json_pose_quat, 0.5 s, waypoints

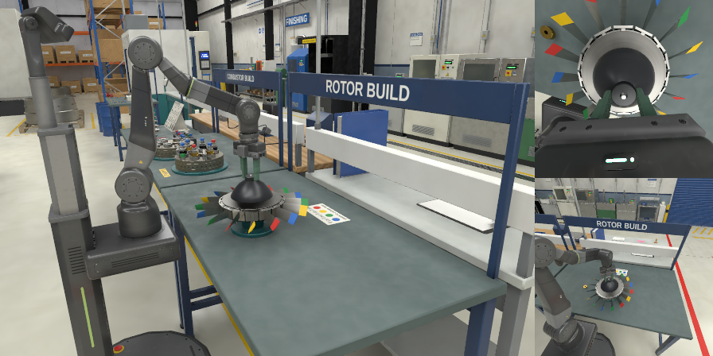R 430 -156 202, 0 0 -100, 45 -89 0, 43. Base. Camera -49 -1368 593, 39 87 -29, 91 -42 -3
{"arm": {"position": [0.430, -0.156, 0.202], "rotation": [0.001, 0.973, 0.231, 0.000], "gripper": 0.043}, "base": [0.000, 0.000, 0.000]}

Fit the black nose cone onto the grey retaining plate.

{"arm": {"position": [0.430, -0.155, 0.190], "gripper": 0.033}}
